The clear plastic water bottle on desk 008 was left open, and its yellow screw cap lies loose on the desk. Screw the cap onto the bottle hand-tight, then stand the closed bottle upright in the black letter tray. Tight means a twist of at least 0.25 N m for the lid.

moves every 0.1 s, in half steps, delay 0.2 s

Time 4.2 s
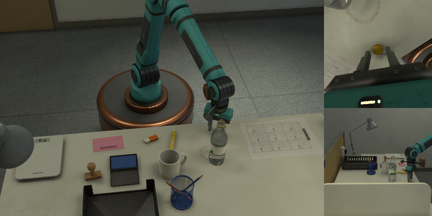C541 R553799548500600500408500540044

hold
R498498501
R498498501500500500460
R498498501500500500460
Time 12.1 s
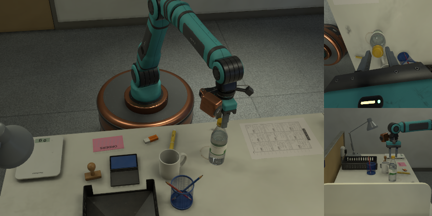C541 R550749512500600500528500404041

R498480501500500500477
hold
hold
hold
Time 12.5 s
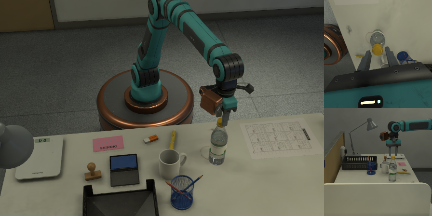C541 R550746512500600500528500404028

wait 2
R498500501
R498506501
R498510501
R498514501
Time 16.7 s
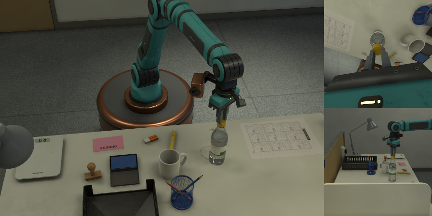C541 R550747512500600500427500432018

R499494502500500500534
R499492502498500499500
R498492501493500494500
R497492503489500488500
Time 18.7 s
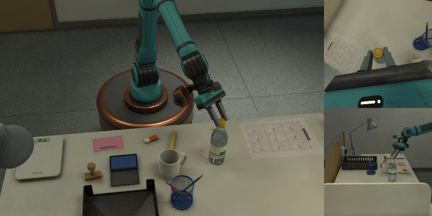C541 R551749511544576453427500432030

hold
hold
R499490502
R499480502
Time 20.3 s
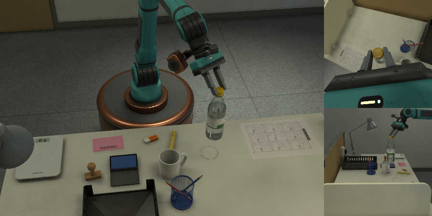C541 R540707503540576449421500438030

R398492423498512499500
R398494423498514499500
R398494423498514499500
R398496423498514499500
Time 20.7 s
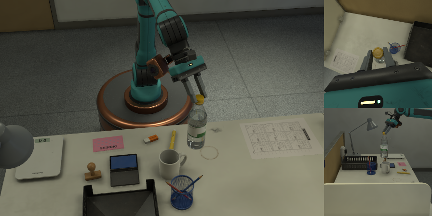C541 R521705488536576446417500444030

R398496423498512499500
R400496424500512500500
R400496424500514500500
R400494424500514500500
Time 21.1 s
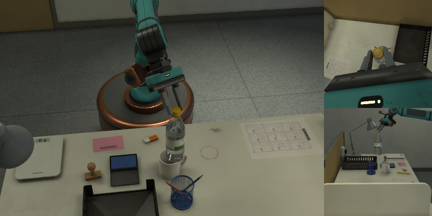C541 R502705473532576444413501451030

R400494424498514501500
R400496424498512501500
R400498424498512499500
R402504424498512499500
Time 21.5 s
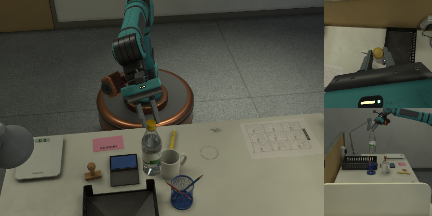C541 R483705458527576441409500459030

R410528431498512499500
R422556441498510499500
R447586461498508499500
R469604478
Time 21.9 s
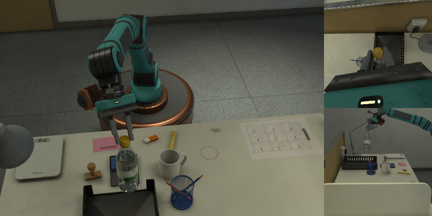C541 R465711444523576439406500466030

R491612495
R501610502
R503598505
R503584505
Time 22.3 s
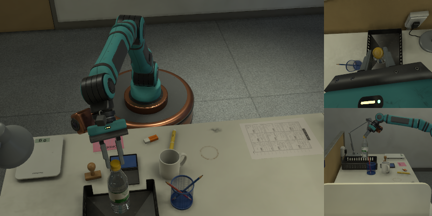C541 R461732441522575438405500467030

R501560504
R501542504
R501524502
R503516503
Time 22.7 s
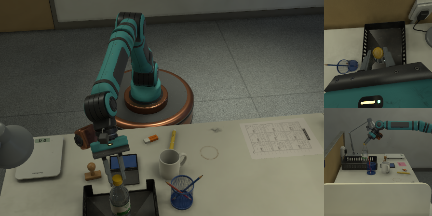C541 R461746441522576438405500467030

R503506503
hold
hold
R501502502502500501500
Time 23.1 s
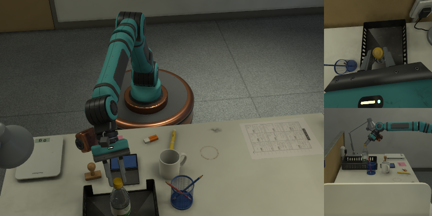C541 R461748441521575438405500467030

hold
hold
R501496502500500500500
hold
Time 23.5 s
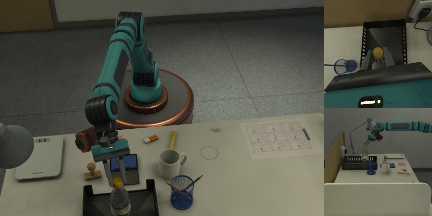C541 R461748441521576438405500468030

hold
hold
R501494502
hold
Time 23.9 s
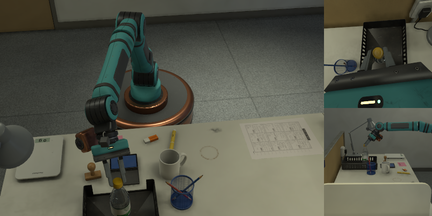C541 R461748441521576438405500468030

hold
hold
R501496502500500500526
hold
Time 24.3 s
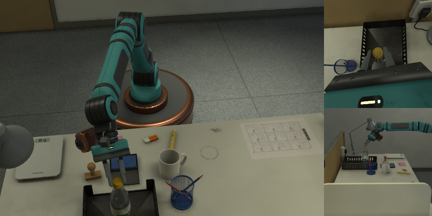C541 R461748441521576438405500467030

hold
hold
R503496505500500500506
R502492509
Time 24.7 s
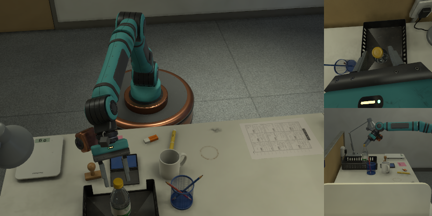C541 R461748441521576438405500467056

R498482514500500500519
R493464525
R488444538500500500518
R484424554
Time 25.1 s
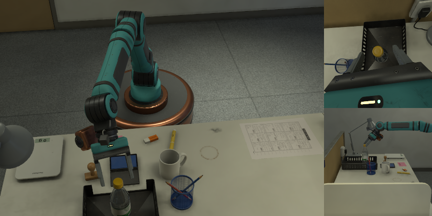C541 R460745443521576438405500467081

R482416561500500500508
R482422559
R484436552502500501503
R489454536
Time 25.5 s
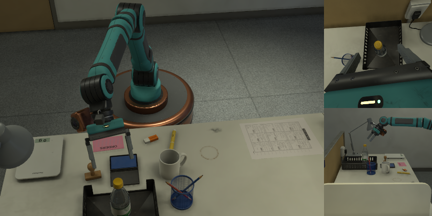C541 R457731453521576438405500468107

R495468524
R498484512
hold
hold
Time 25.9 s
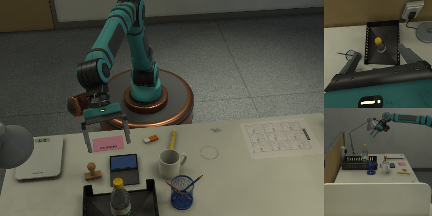C541 R455725458521576439405500468110

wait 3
R503498503
R505496504
R505496504
hold
hold
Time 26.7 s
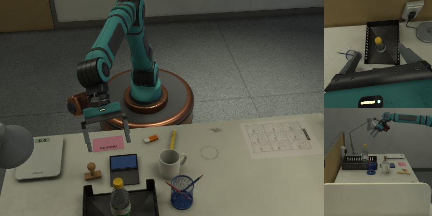C541 R455725458521576439405500468110

hold
hold
hold
hold
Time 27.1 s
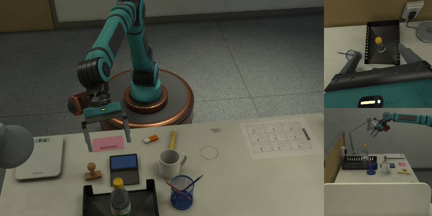C541 R456725458521576439405500468110

hold
hold
hold
hold
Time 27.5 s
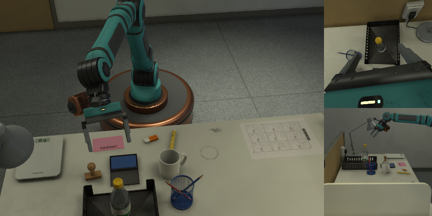C541 R456725458521576439405500467110

done
